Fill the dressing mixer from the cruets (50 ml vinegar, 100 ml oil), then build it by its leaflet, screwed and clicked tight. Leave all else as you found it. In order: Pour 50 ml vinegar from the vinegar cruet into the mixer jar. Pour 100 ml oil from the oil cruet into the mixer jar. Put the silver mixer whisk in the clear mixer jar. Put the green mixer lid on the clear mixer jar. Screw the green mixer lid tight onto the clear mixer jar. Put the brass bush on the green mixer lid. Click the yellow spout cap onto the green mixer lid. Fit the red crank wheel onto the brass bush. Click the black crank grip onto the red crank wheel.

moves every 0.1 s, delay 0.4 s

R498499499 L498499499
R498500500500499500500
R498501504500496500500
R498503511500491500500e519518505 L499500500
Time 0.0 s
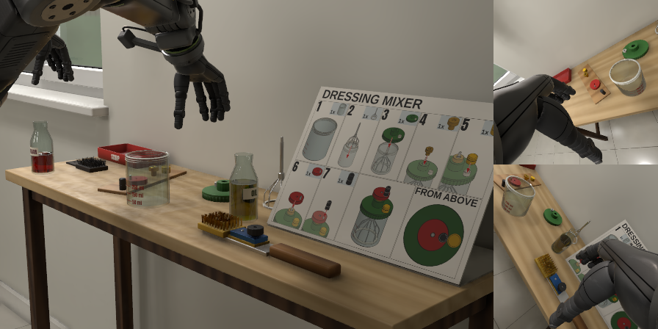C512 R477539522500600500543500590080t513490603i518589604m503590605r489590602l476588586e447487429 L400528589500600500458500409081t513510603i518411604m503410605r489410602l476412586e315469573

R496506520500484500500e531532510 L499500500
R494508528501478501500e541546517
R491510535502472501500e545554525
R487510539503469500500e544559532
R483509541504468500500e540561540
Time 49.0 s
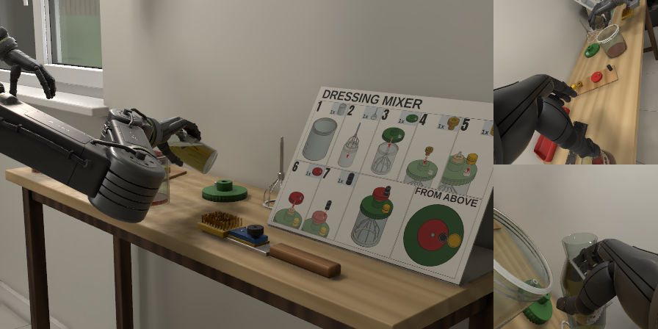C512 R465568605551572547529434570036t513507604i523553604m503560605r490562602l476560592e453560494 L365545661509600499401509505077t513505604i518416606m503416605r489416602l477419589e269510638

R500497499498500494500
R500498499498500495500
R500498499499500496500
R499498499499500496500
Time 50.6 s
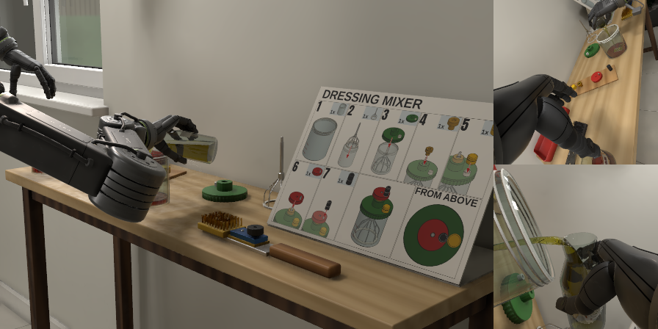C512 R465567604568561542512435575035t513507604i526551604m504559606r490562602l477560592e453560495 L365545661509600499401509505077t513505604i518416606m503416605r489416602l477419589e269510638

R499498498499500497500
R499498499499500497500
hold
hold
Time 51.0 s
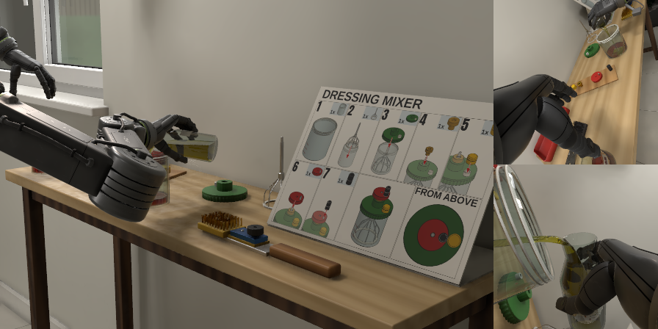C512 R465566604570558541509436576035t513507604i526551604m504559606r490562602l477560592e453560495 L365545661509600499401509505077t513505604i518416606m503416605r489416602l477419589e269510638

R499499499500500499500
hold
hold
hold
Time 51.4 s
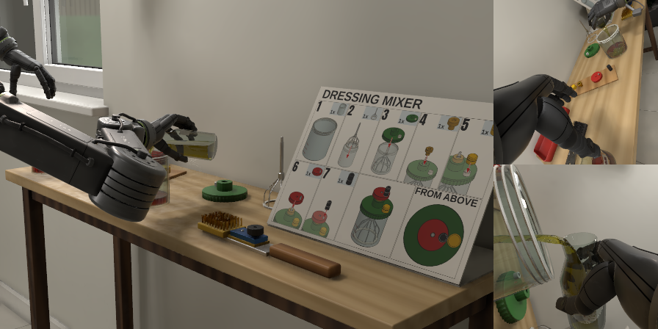C512 R465566604572557540508436576035t513507604i526551604m504559606r490562602l477560592e453560495 L365545661509600499401509505077t513505604i518416606m503416605r489416602l477419589e269510638

hold
hold
hold
hold
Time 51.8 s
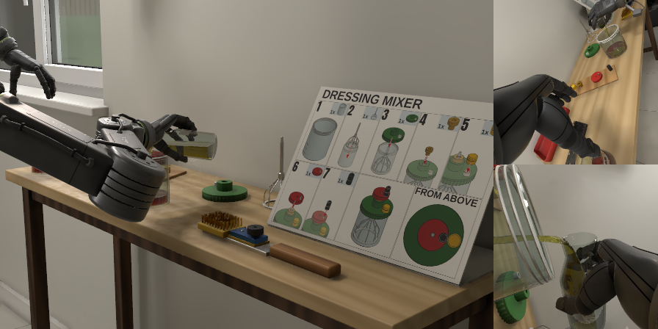C512 R465566604572556540507436576035t513507604i526551604m504559606r490562602l477560592e453560495 L365545661509600499401509505077t513505604i518416606m503416605r489416602l477419589e269510638

R500497498499503499500
R501496498499505498500e501498507
R500496499499504497500
R500497499499502497500
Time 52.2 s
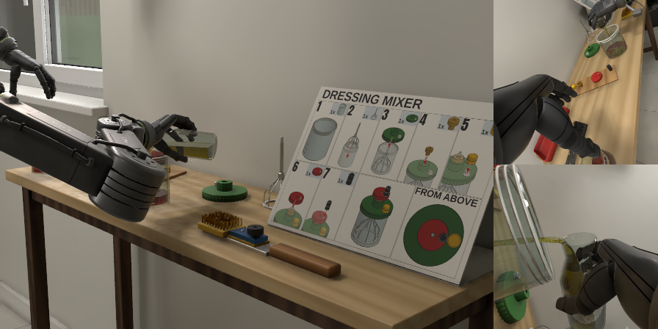C512 R465566604572556540507436576035t513507604i526551604m504559606r490562602l477560592e453560496 L365545661509600499401509505077t513505604i518416606m503416605r489416602l477419589e269510638

hold
R499498499499500498500
hold
R499499499500500498500
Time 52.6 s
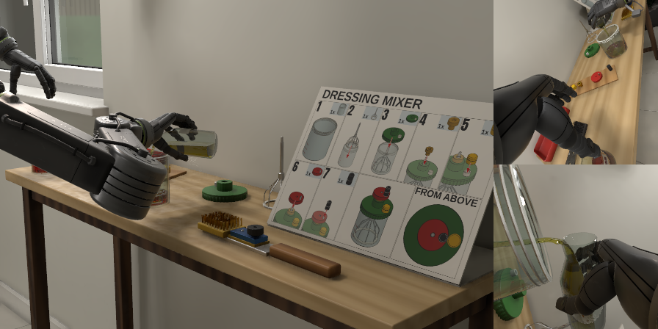C512 R466565604575555536509437577035t513507604i526551604m504559606r490562602l477560592e453559497 L365545661509600499401509505077t513505604i518416606m503416605r489416602l477419589e269510638

R499499499500500498500
hold
hold
hold
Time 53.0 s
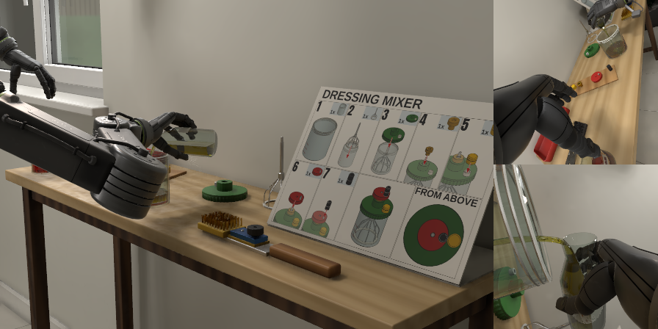C512 R466565604576554536508437577035t513507604i526551604m504559606r490562602l477560592e453559498 L365545661509600499401509505077t513505604i518416606m503416605r489416602l477419589e269510638

hold
hold
hold
hold
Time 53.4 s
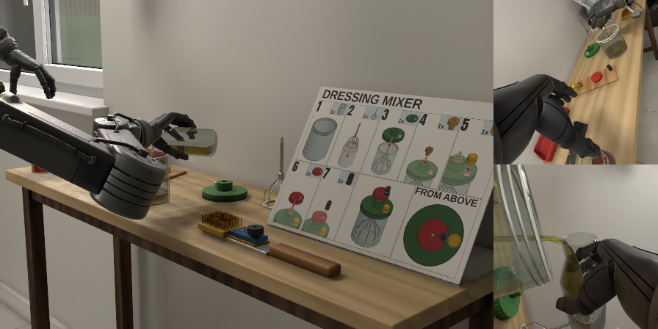C512 R466565604577552536507437577035t513507604i526551604m504559606r490562602l477560592e453560498 L365545661509600499401509505077t513505604i518416606m503416605r489416602l477419589e269510638

hold
hold
hold
hold
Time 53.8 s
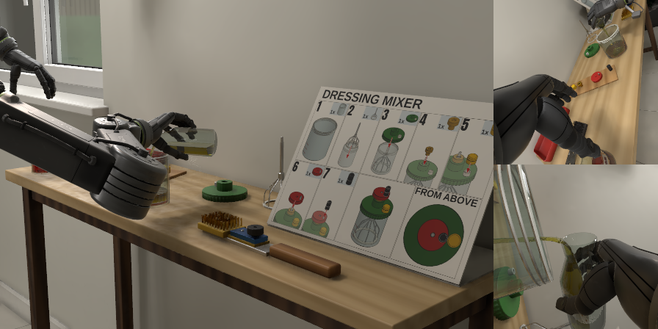C512 R466565604577552536507437577035t513507604i526551604m504559606r490562602l477560592e453560498 L365545661509600499401509505077t513505604i518416606m503416605r489416602l477419589e269510638

hold
hold
hold
hold
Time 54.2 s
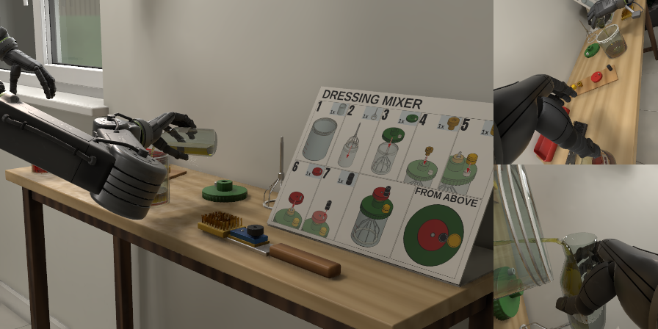C512 R466565604577552536507437577035t513507604i526551604m504559606r490562602l477560592e453560498 L365545661509600499401509505077t513505604i518416606m503416605r489416602l477419589e269510638

R500499499501500503500
R500500498502500506500
R501501498503500509500
R501502498504500511500
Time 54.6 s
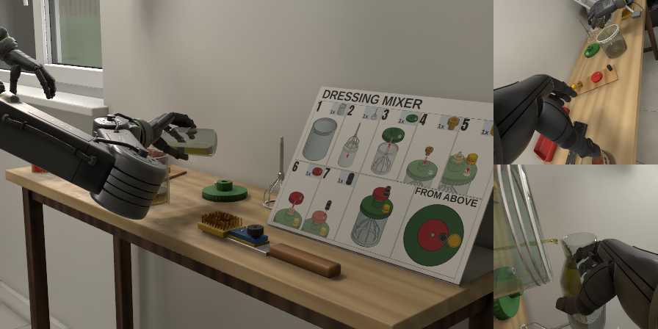C512 R466565604577552536507437577035t513507604i526551604m504559606r490562602l477560592e453560498 L365545661509600499401509505077t513505604i518416606m503416605r489416602l477419589e269510638

R501503498504500513500
R501503498504500513500
hold
hold
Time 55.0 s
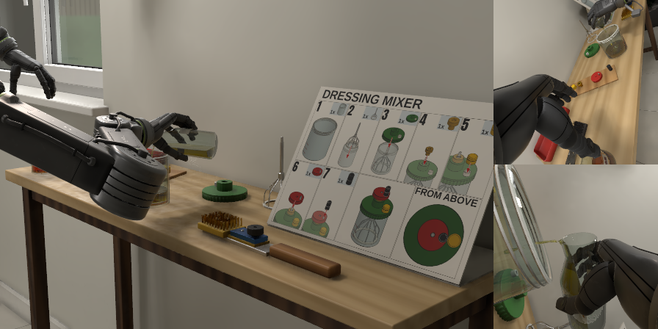C512 R466565604573557537512436576035t513507604i526551604m504559606r490562602l477560592e453560497 L365545661509600499401509505077t513505604i518416606m503416605r489416602l477419589e269510638

hold
R499499499
R499499499500500500500
hold
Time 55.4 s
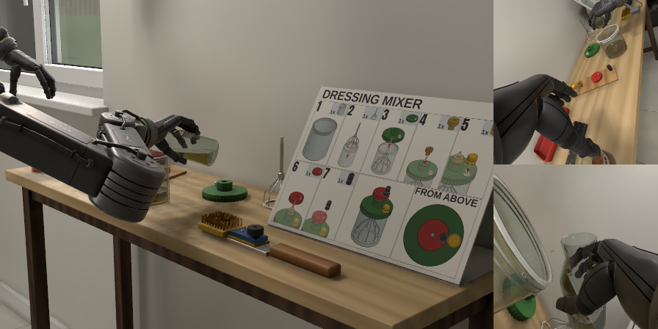C512 R466567604565565540520435573035t513507604i526551604m504559606r490562602l477560592e453560496 L365545661509600499401509505077t513505604i518416606m503416605r489416602l477419589e269510638

hold
hold
hold
hold
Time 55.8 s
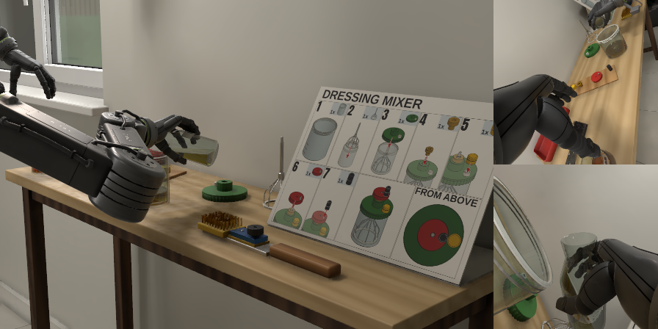C512 R466567604565565540520435573035t513507604i526551604m504559606r490562602l477560592e453560496 L365545661509600499401509505077t513505604i518416606m503416605r489416602l477419589e269510638

hold
hold
hold
R500499498501500504500
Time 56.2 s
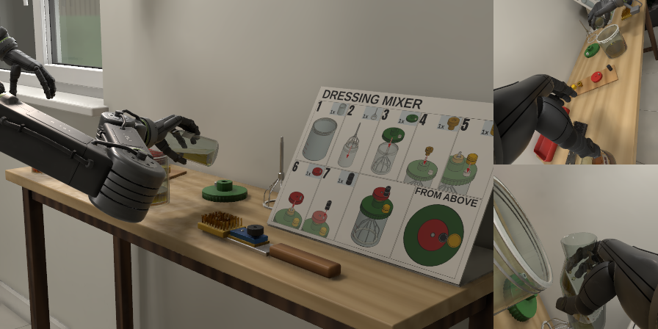C512 R466567604565565540521435573035t513507604i526551604m504559606r490562602l477560592e453560496 L365545661509600499401509505077t513505604i518416606m503416605r489416602l477419589e269510638

R499500499503500508500
R499500499505500514500
R499500499506500518500
R500501498506500521500e501497497
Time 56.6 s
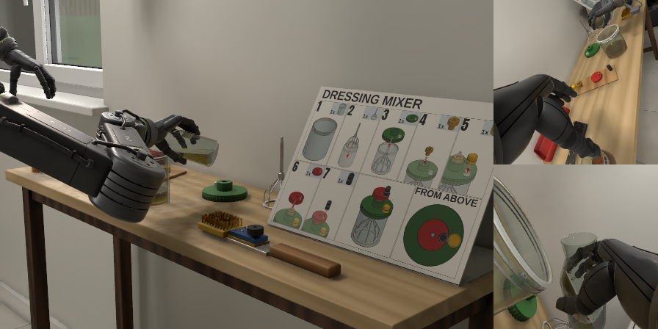C512 R466567604564566540521435573035t513507604i526551604m504559606r490562602l477560592e453560496 L365545661509600499401509505077t513505604i518416606m503416605r489416602l477419589e269510638

R500501498507500521500
R502500498507500522500
R503501498507500522500
R504500497507500522500
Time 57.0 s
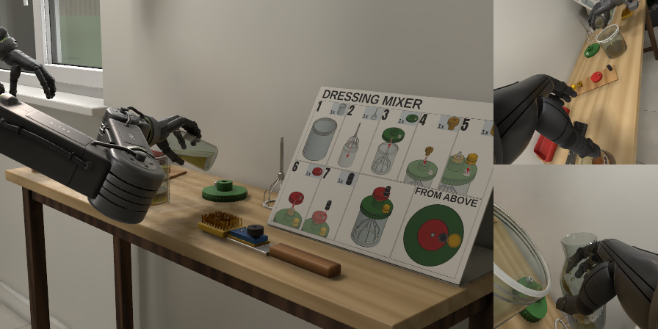C512 R465568604552573544532435569035t513507604i526551604m504559606r490563602l477560592e452561496 L365545661509600499401509505077t513505604i518416606m503416605r489416602l477419589e269510638

R504499497507501522500
R504498497508501522500
R504497497508500522500e502495493
R504496496508500521500
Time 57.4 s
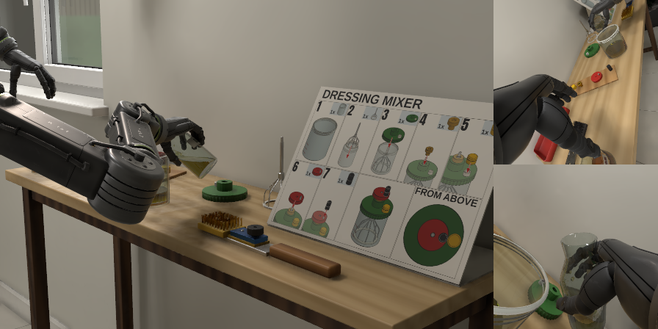C512 R466569604529581551551442564035t513507604i526551604m504559606r490563602l477560592e453560493 L365545661509600499401509505077t513505604i518416606m503416605r489416602l477419589e269510638

R506493495508501521500
R514489489508505519500
R523484482508510517500
R531483476508514515500
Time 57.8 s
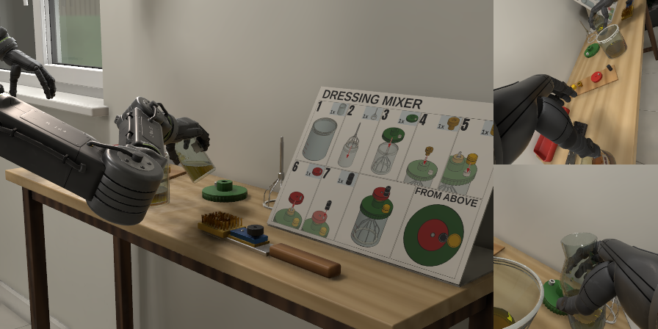C512 R466568604507581559566452558035t513507604i526551604m504559606r490563602l477560592e453559490 L365545661509600499401509505077t513505604i518416606m503416605r489416602l477419589e269510638

R535484472508517513500
R538490470508518512500
R538497469507519511500e496497482
R539505469507519511500e495500484
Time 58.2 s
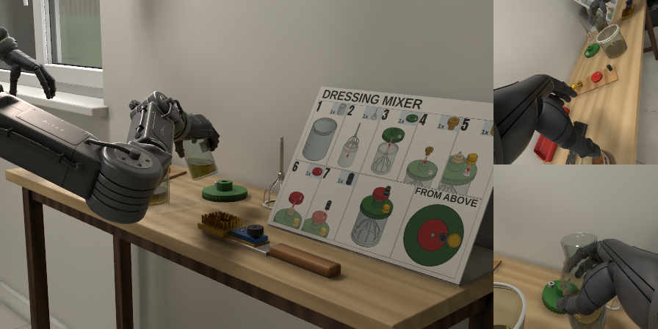C512 R472564601496576565578462549034t513507604i526550604m504559606r490563602l477560592e453558487 L365545661509600499401509505077t513505604i518416606m503416605r489416602l477419589e269510638

R538511470507519511500t505546485i491483494m499483494r500494499e494503486
R534519474507517510500e493507489
R528525478506514508500
R518529485504509505500i493479492m501483493
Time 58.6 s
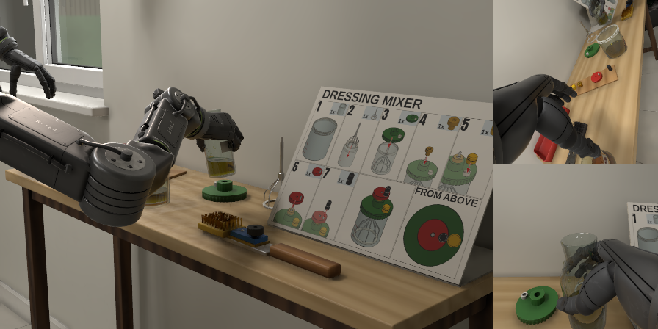C512 R487562590501568573593473524034t512507604i526550604m504559606r490563602l477561592e452556479 L365545661509600499401509505077t513505604i518416606m503416605r489416602l477419589e269510638

R509530491502505503500
R502528496
R500523499
R499514500t503541486i502476490m501490496r500496499l500497500
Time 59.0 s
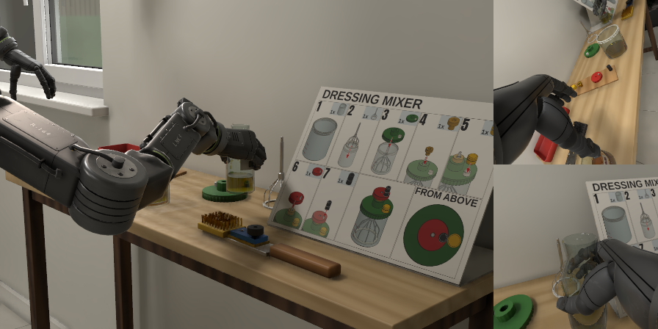C512 R497568582506563577598481507035t513508604i523553604m502559606r489563602l476560592e450558476 L365545661509600499401509505077t513505604i518416606m503416605r489416602l477419589e269510638

R499507499
hold
R499499499t503540487i497482494l499495500
hold
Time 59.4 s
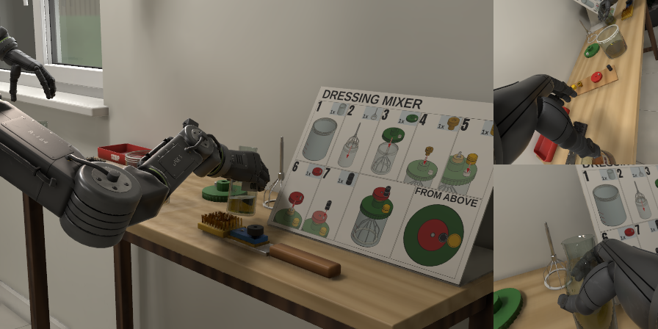C512 R499578581507562578599483504029t513512603i514554604m503553605r489559602l476560592e447562475 L365545661509600499401509505077t513505604i518416606m503416605r489416602l477419589e269510638

hold
hold
hold
R499499498503500499500
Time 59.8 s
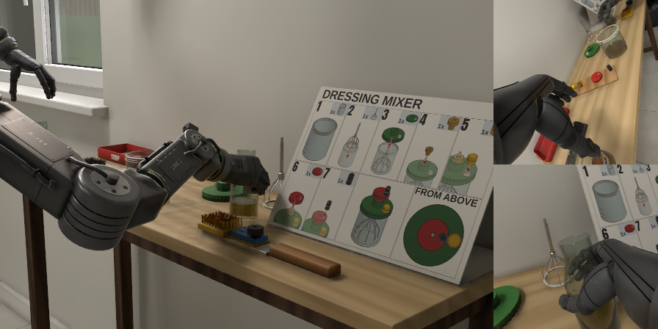C512 R499579581507562578599483504028t512512603i520552604m503554605r489560602l476561592e447563475 L365545661509600499401509505077t513505604i518416606m503416605r489416602l477419589e269510638

R499500498508500498500
R499501498512500497500
R499502498514501496500
R499504498511501496500t503540487i498480493l499494499
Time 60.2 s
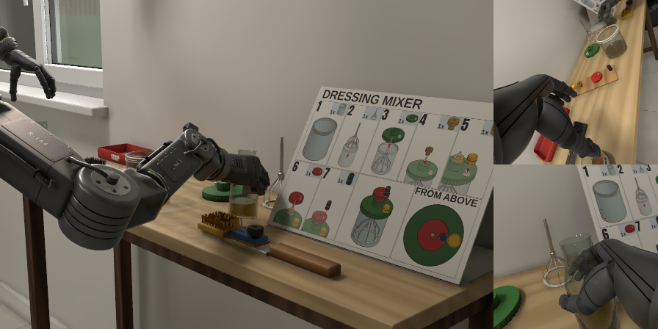C512 R499579581507562578598483504029t512512603i519553604m503554605r489560602l475561592e446564475 L365545661509600499401509505077t513505604i518416606m503416605r489416602l477419589e269510638

R499505498
R499504499503500499500
Rt502540487i499479492m500491497l500494500
hold
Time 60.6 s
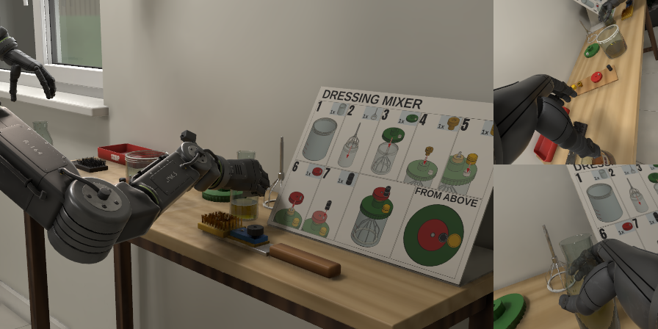C512 R499579581510551586598479501029t512512603i519553604m503554605r489560602l475561592e443568474 L365545661509600499401509505077t513505604i518416606m503416605r489416602l477419589e269510638

hold
Rt502540487i500478491r500496500l501493499
Rt501531492i501482494m501494497r500497500l501496500
Rt500511499i500495499m500498499r500499500l500498500
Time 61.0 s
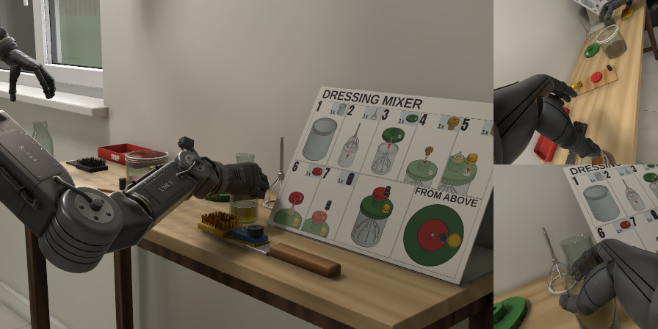C512 R498580581511547588597477500028t511512603i517553604m503553606r489559602l474560592e440571474 L365545661509600499401509505077t513505604i518416606m503416605r489416602l477419589e269510638

Rt500499500i497501500m500501500r500501499l499500500
Ri497501500r500501499l499501500
Rt499499500i498501500m500501500r500502500l499502500
Rt499499500i499501500m500502500r500503500l499503500
